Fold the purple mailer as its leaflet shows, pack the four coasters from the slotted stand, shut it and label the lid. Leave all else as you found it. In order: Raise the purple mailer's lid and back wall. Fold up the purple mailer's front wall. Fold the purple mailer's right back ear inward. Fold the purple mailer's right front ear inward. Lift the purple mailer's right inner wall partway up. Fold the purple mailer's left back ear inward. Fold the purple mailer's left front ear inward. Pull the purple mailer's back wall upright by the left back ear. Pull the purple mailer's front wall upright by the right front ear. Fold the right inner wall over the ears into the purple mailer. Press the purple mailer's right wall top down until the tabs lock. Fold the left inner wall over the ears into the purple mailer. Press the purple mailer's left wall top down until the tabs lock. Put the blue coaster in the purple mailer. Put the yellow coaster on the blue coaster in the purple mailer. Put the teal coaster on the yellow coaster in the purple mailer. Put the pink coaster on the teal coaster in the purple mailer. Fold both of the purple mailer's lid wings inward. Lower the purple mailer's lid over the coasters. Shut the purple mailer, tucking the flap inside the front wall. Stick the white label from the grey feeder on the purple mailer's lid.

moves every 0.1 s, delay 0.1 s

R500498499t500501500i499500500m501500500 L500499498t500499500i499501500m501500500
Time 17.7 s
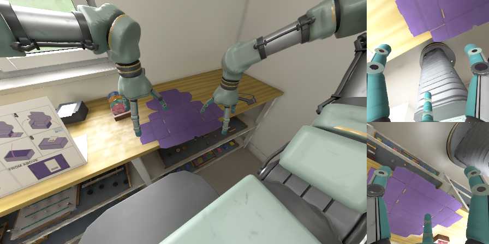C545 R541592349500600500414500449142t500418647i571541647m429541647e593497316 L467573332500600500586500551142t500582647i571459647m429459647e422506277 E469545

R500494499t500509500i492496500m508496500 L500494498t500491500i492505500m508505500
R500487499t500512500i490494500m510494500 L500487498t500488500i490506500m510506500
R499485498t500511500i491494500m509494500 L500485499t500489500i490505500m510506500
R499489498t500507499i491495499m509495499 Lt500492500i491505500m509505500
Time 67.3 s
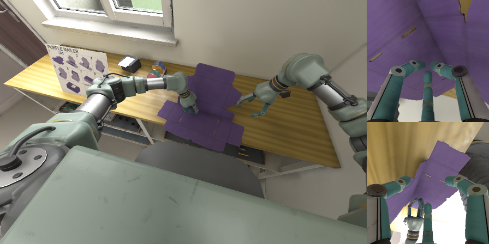C559 R578620338483597515447504415074t500454647i539523647m462522647e628573273 L518656362537593497540487591012t500514647i513493647m488493647e434585334 E515559

R470511456506514486500 L500518501
R468512464506517492500 L499515499
R465514473507520497500 L499514499
R462515480507521500500 L499514498i501499500
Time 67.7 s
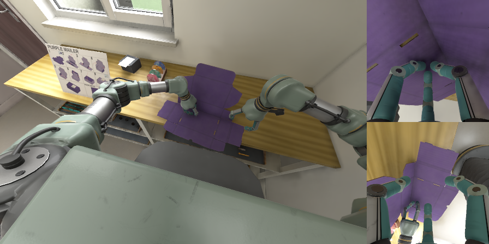C559 R568624326500597524433518428074t500454647i539523647m462522647e627574274 L518661363537593496540488591010t500514647i509494645m488493647e436589333 E515559

R460516486508522502500 L500514498
R460516489508522503500 L500512498i506497504
R460517490508522503500 Li508497505
R460516490508522502500e462518530 Li510496506
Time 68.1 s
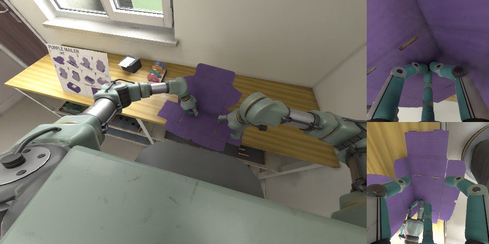C559 R555630322505594533416522450074t500454647i539523647m462522647e619579284 L519662364537593498540486591007t500513645i506495643m488493647e437590333 E515559

R459516490508522502500 Lt500503502i512496506
R459516490509523502500 Li513495507
R459516490509523502500 Li514495507
R460516489509523502500 Lt500504503i516495508
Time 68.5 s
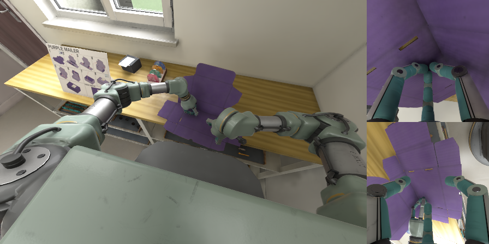C559 R541636319513591540406524476074t500454647i539523647m462522647e603583295 L519662364537593497540486591007t500512645i506495643m488493647e437589333 E515559

R461518491508522502500 Li517494508
R461521493508522503500 Lt500505503i519494508
R463528497507518502500e448519512 Li520493508
R464536502504511502500e457532499 Lt500506503i522493509
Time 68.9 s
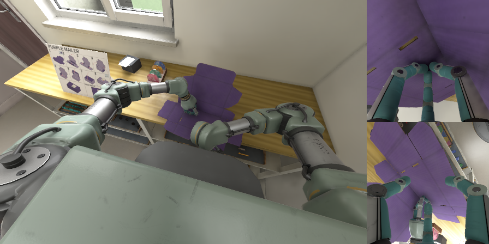C559 R528643316522587544403523502074t500454647i539523647m462522647e583586304 L519662364538593498540486591007t500512646i506495644m488493647e437589333 E515559

R472534504e472534491 Li523492509
R484521503e486523492 Lt500507503i525492509
Re496510495 Li526491509
Li527491509
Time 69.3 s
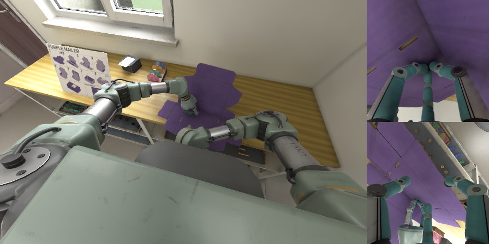C559 R520652318523587544403522507074t500454647i539523647m462522647e576594302 L519662364538593497540486591007t500513646i506495644m488493647e438589333 E515559

R501499500500500500500 Lt500507503i529490509
Li530489509
R501500500 Li531489509
R501504501500499500500 Lt500506502i531488509
R500513502500498500500 Li532487510
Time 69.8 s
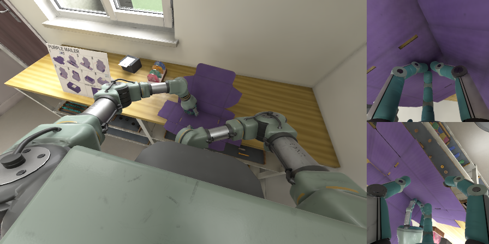C559 R520652318523587544403522507074t500454647i539523647m462522647e576595302 L519662364538593497540487591009t500515647i508496644m488493647e438589334 E515559

R500521503500496500500 Li533487510
R499526504500495500500 Li534486510
R501522507 Lt500503501i535485510
R503513510 Lt500502501i536485510
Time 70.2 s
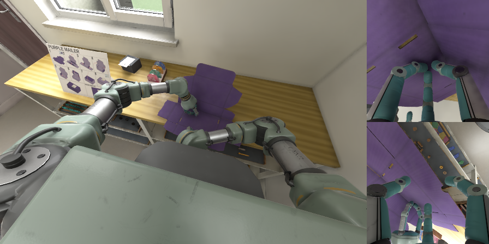C559 R520660319521587545403522503074t500454647i539523647m462522647e577601298 L519662364538593497540487591011t500517648i508495644m488493647e438589334 E515559

R506504514500499501500 Li537485510
R508500516 Lt500501500i538484509
R508495514500500503500 Lt500499500
R507487510499502506500 Li539484509
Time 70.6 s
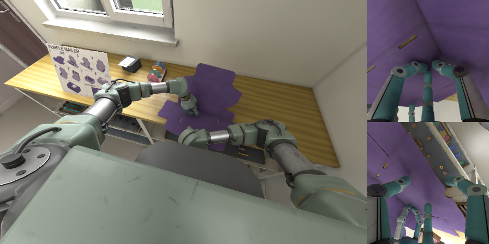C559 R522662324520587546402522501074t500454647i539523647m462522647e580600297 L519662364538593497540487591012t500518648i508495644m488493647e438589334 E515559

R508479508498504511500 Lt500497499i539484509
R511473510497506516500i499499500 Li539484509
R515471514497507520500i496498500 Lt500498499
R517472519499507522500 Li540483509
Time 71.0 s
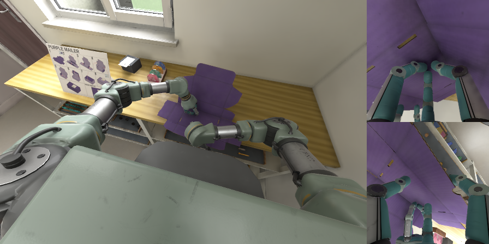C559 R524656327510590542401508506078t500454647i545525647m462522647e590595296 L519662364538593497540487591010t500515647i509495644m488493647e438589334 E515559

R519475525500507521500i491496499
R520482529501506519500i490495499
R520489533501505515500i488495499 Li540483509
R519496535i486494499
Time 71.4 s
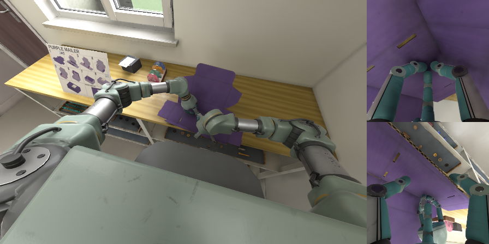C559 R529648334491591541402485513079t500454647i546525647m462522647e603592291 L519662365538593497540487591010t500515647i509495644m488493647e438589334 E515559

R518504535501502504500i486494499 Li540483509
R516512534i487494499
R513514527i488494499 Li541482509
hold
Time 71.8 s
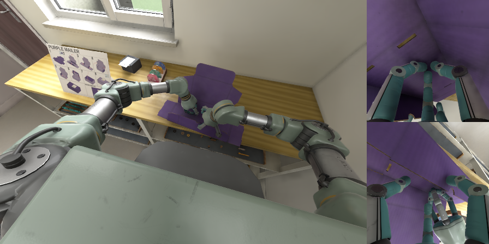C559 R534650345486590542403479515075t500454647i540524647m462522647e605592289 L519662365538593497540487591010t500515647i509495644m488493647e438589334 E515559

R505504508 Li541482508
hold
Ri487494498 Li541481508
hold
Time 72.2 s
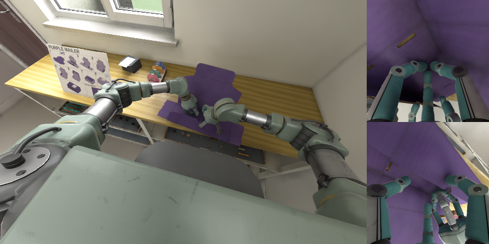C559 R535651347485590541404478515076t500454647i541524647m462522647e605592290 L520661365538593497540487591011t500515647i511495644m488493647e438589334 E515559

Ri486493498
hold
Ri485493498
hold
Ri484493498
Ri484492498 Li540481508
hold
Ri483492498
R501498500
R498492491i483492497 Li539481509
R493488482i484492497
R489489474
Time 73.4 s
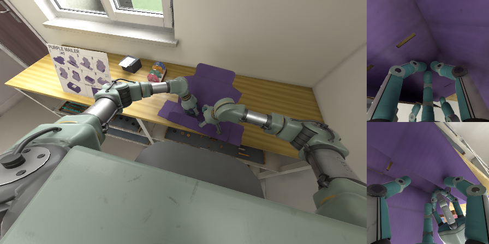C559 R535650345486590542404478515068t500454647i531520645m462522647e605591289 L520661365538593497540487591011t500515647i510494644m488493647e438589334 E515559

R486494470500500496500i496497500
R484500469500498492500i501499501
R486496473500497491500i505501501
R492483481i507502501 Li539482509
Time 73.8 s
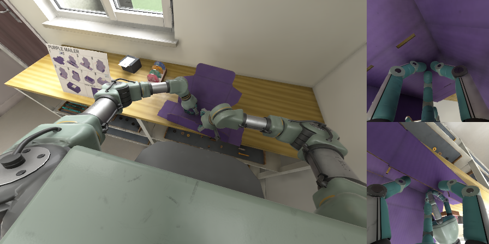C559 R530648335491590542402483514065t500454647i527517645m462522647e602592291 L519661364538593497540487591011t500515647i510494644m488493647e437589334 E515559

R499471488i509504501
R503465491i508504501
R504470493i506504501 Li539483509
hold
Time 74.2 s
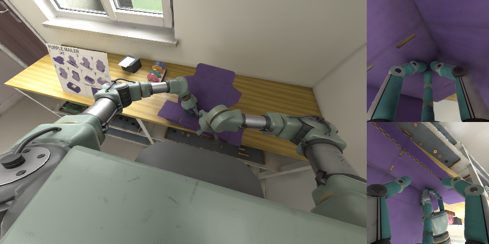C559 R530639331493590542402487513072t500454647i536521646m462522647e603585294 L519661364538593497540487591011t500515647i510494644m488493647e438589334 E515559

R501493498
hold
Ri501500500
hold
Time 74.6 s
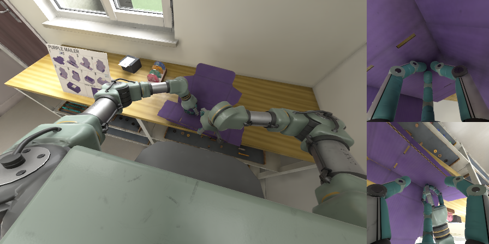C559 R530636330493590542402487513074t500454647i539522647m462522647e603584295 L519661364538593497540487591011t500515647i510494644m488493647e438589334 E515559

Li538483509
hold
R500500502
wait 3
R499500500
Li538484509
R501500501500499499500
R513501503500493497500
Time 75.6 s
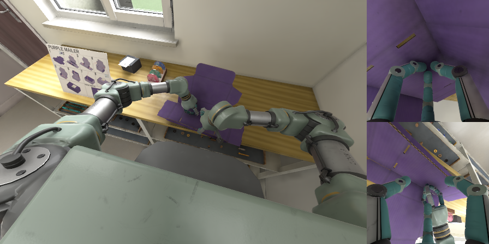C559 R530636330493590542402487513074t500454647i539522647m462522647e603584295 L519661364538593497540487591011t500515647i510494644m488493647e438589334 E515559

R525503506500486494500
R530504507500481492500 Li537484509
R529504507500479491500
R526503506500478491500
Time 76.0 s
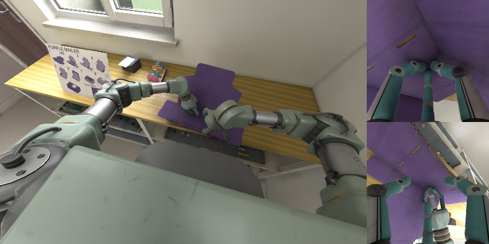C559 R538637332493591541400494497074t500454647i539522647m462522647e610582290 L519661364538593497540487591011t500515647i510494644m488493647e437589334 E515559

R524503506500478491500
R524503506500478491500
R524503506500479491500
R524503506500479491500
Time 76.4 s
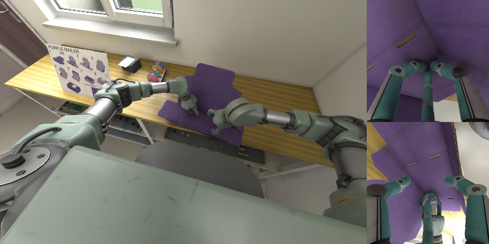C559 R546639334492592539404505471074t500454647i539522647m462522647e617579285 L519661364538593497540487591011t500515647i510494644m488493647e437589334 E515559

R524503506500478491500
R524503506500478491500
R524503506501478490500
R524503506501478490500
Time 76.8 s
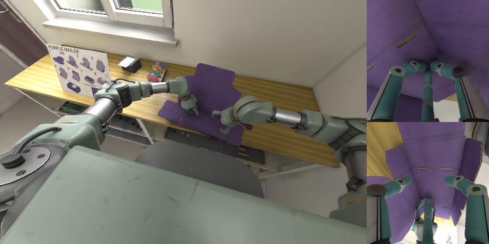C559 R555640336492592537416514447074t500454647i539522647m462522647e621577282 L519661364537593497540487591011t500515647i510494644m488493647e437589334 E515559

R524503506500478490500 Li536485509
R524503506500478491500
R523503506500479491500
R523504506500479491500
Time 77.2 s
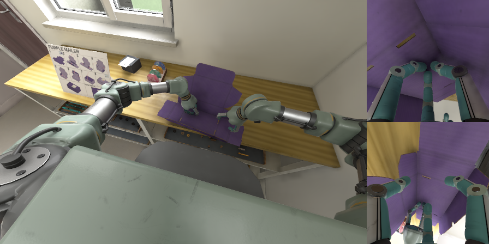C559 R562641338493593536432522430074t500454647i539522647m462522647e624575279 L519661364537593497540487591011t500515647i510494644m488493647e437589334 E515559

R522504507500478491500
R521505508500478491500
R520505508500478491500
R520505508500479490500
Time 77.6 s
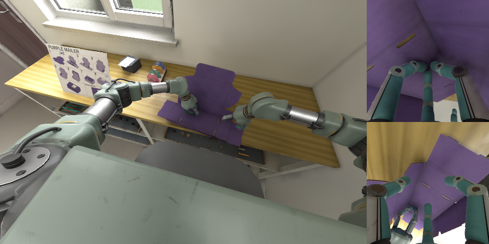C559 R571643341494594535459529414074t500454647i539522647m462522647e627573276 L519661364537593497540487591011t500515647i510494644m488493647e437589334 E515559

R519506510501479491500
R518510515501480492500
R516513520500483493500 Li535485510
R511511517500489495500
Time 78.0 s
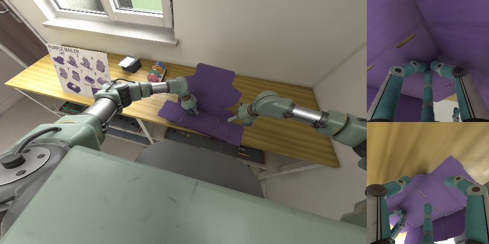C559 R578646345495594534484533407074t500454647i539522647m462522647e627573276 L519661364537593497540487591011t500515647i510494644m488493647e437589334 E515559

hold
hold
Li536485509
hold
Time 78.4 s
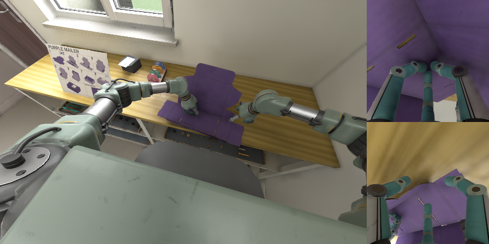C559 R580648348496594534492533406074t500454647i539522647m462522647e626573277 L519662364537593497540487591010t500515647i509495644m488493647e437589334 E515559

R499501500
R496509501 Li537484509
R492518502
R489526503
R489527503
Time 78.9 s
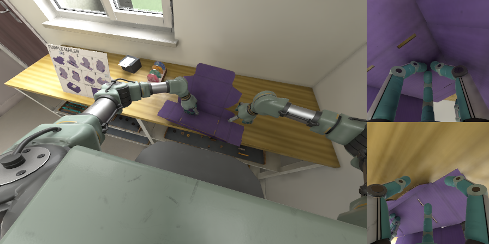C559 R579652348496594534492533406074t500454647i539522647m462522647e624577278 L519662364537593497540487591010t500515647i509495644m488493647e437589334 E515559

R492519502
R494509498 Li538484509
R492499487499501500500
R485495474498501501500
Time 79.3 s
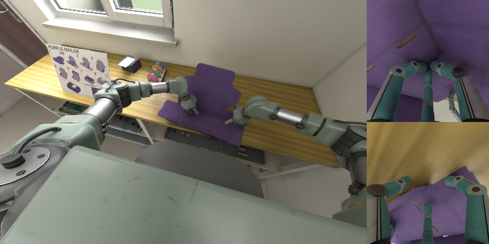C559 R576658348496594534491533406074t500454647i539522647m462522647e623580279 L519662364537593497540487591010t500515647i509494644m488493647e437589334 E515559

R476492468497502502500
R469491470497503503500
R462492478496506504500t500501500 Li539484509
R459493488495509505500t500502500
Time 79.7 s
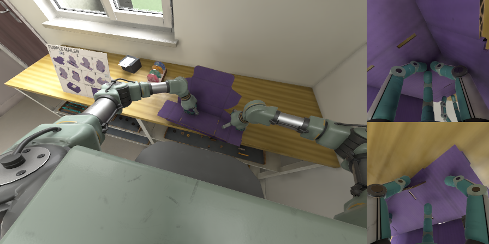C559 R568656339495595531488530405074t500454647i539522647m462522647e623580278 L519661364537593497540487591010t500514647i510495644m488493647e437589334 E515559

R459496497494514507500 Li539483509
R461498503494517508500
R464501509494520509500t500502499
R466502513494520509500
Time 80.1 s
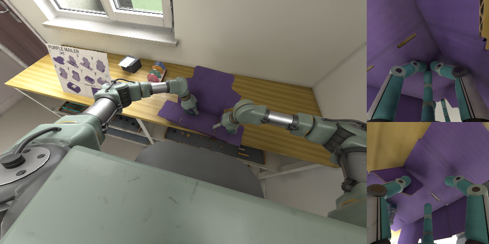C559 R555655337491596526470522407073t500455647i539522647m462522647e616581285 L519661364537593497540487591010t500514647i510495644m488493647e437589334 E515559

R468504520494520509500
R471506527494518508500 Li539482509
R478510534496513505500
R485512537t500499501
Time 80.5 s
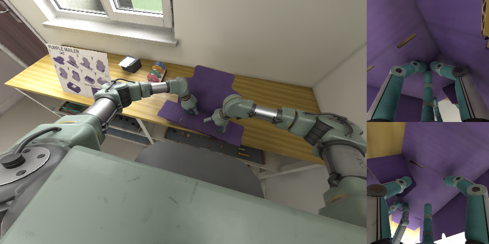C559 R544656344487597521447512416072t500457646i539522647m462522647e606584293 L519661364537593497540487591010t500514647i510495644m488493647e437589334 E515559

R493509527 Li540482509
R497504515t500498501
R500502505t500498500
hold
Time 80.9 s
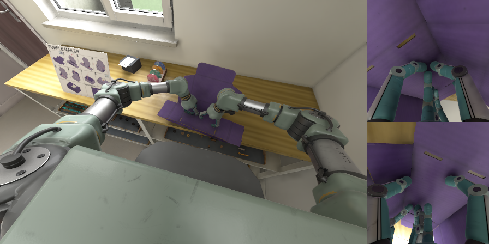C559 R541659352487597520444510418073t500457647i540523646m462522647e600585296 L519661364538593497540487591010t500514647i510495644m488493647e438589334 E515559

hold
Rt500498500
Ri499499501 Li541481508
R501501499
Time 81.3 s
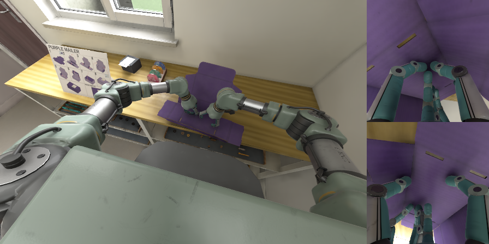C559 R541659353487597520444510418074t500456646i540523646m462522647e600585296 L519661365538593497540487591010t500514647i510495644m488493647e438589334 E515559

R503494491t500498500i498498501
R504486482
R506477476i499499500
R506471476
